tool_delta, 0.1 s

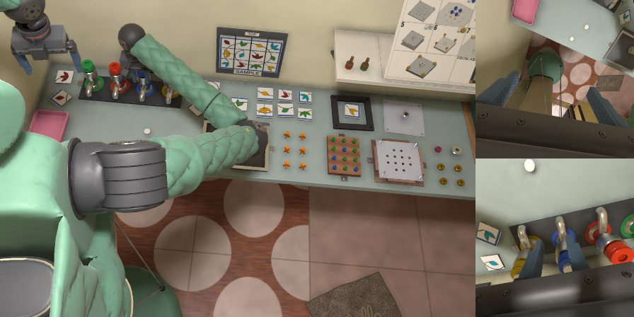R -277 1249 998, 0 100 0, -100 0 7, 35. L -407 852 706, 0 100 0, 99 0 11, 110. Camera 2200, 5 88 48, 100 -6 0

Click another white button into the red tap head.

R542492530500500500503 L500500500500500500500
